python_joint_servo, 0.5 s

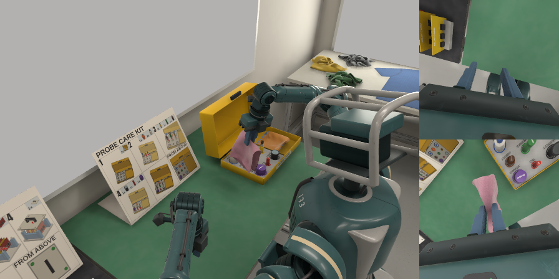R joints 115 53 -90 111 102 -97 85, 432 -216 1053, 20 1 -98, -42 -90 -9, 13. L joints 122 72 -106 132 106 -94 64, 323 272 972, 1 0 -100, 9 -100 0, 49. Torso joints 322. Base. Camera -57 705 1753, 49 -67 -56, -81 -59 0
right.servo_j([2.010, 0.921, -1.572, 1.944, 1.785, -1.685, 1.476])
right.gripper.move(0.013)
left.servo_j([2.124, 1.257, -1.851, 2.301, 1.848, -1.638, 1.117])
left.gripper.move(0.049)
torso.move(0.322)
base.move(0.000, 0.000, 0.000)

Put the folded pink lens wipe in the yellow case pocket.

right.servo_j([1.994, 1.130, -1.557, 1.894, 1.715, -1.696, 1.487])
right.gripper.move(0.007)
left.servo_j([2.123, 1.257, -1.852, 2.301, 1.847, -1.638, 1.117])
